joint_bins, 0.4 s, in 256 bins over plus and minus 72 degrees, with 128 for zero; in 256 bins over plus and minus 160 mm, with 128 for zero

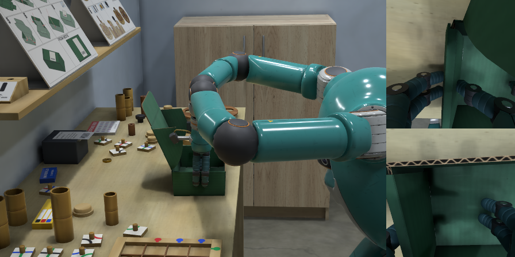R joints 119 58 -76 108 95 -90 -15, 488 -98 20, 2 -2 -100, -3 100 -2, 76, tips 0 -46 146, 12 49 146, -12 46 146. L joints 116 59 -67 111 -85 89 -8, 483 75 46, 6 -9 -99, 5 -99 9, 12, tips 0 14 143, 12 -15 146, -12 -16 146. Torso joints 318. Base. Camera 368 1558 635, 8 -95 -29, -100 -8 -3

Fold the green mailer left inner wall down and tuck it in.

130 129 130 128 130 126 128 138 128 128 128 128 128 128 128 129 128 130 128 128 128 129 129 128 0 128 125 126 128 128 128 128 129 128 125 128 128 128
